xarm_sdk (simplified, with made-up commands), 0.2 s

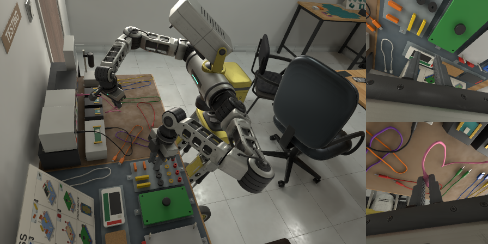R 432 -99 128, -25 -19 -95, 60 -80 0, 10. L 354 299 185, 25 7 -97, -25 97 0, 26. Base. Camera 523 797 902, -32 -65 -69, -94 30 15
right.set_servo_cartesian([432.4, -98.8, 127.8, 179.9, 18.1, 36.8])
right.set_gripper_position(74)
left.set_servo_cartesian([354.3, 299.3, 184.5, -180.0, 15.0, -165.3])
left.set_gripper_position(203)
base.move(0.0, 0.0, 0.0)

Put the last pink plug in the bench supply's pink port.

right.set_servo_cartesian([446.6, -86.3, 130.9, 180.0, 18.1, 54.2])
right.set_gripper_position(0)
left.set_servo_cartesian([354.2, 299.5, 184.6, -179.9, 15.0, -165.3])
base.move(0.3, 0.0, 0.0)
